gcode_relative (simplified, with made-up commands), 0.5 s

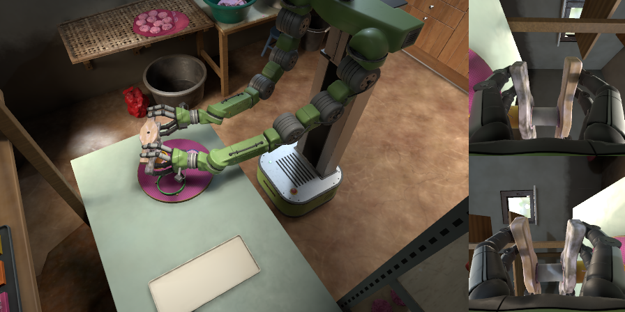R 783 -143 155, 94 -35 1, 1 0 -100, 91, tips 18 -51 148, 18 56 148, -18 56 148, -18 -51 147. L 868 29 153, 86 -52 0, -1 -1 100, 92, tips 19 50 148, 18 -58 148, -18 -56 149, -18 51 148. Base. Camera 921 764 1071, -30 -52 -80, -87 49 0

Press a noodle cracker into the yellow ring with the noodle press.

T1 G91 G1 X0.5 Y-0.2 Z-1.0 A0.3 B0.0 C0.3 S95.9
T1 M100 (thumb) -0.7 -14.0 -0.2
T1 M100 (index) 1.0 13.6 -1.0
T1 M100 (middle) 1.0 25.0 -1.0
T1 M100 (ring) 1.0 -16.5 -0.3
T2 G91 G1 X-0.6 Y-0.4 Z-2.2 A0.0 B0.0 C0.0 S96.6
T2 M100 (thumb) -0.2 14.3 -0.4
T2 M100 (index) 1.0 -11.0 -1.1
T2 M100 (middle) 1.0 -24.0 -0.5
T2 M100 (ring) 1.0 15.7 -0.4
